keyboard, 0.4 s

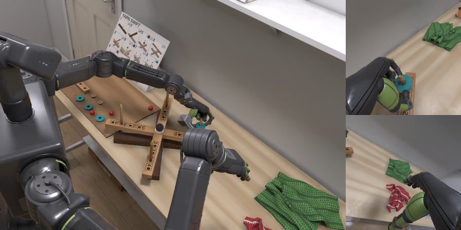R 188 657 480, 0 100 0, 89 0 45, 96, tips 15 -12 123, 21 106 124, 4 106 125, -13 107 122, -28 104 102. L 196 872 884, 12 92 -38, -95 -1 -31, 22, tips 17 -21 106, 17 -72 108, 7 -45 63, -10 -42 56, -22 -42 51. Base. Camera 1023, 6 67 74, 100 -9 0

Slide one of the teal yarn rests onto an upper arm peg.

L> f44 x15
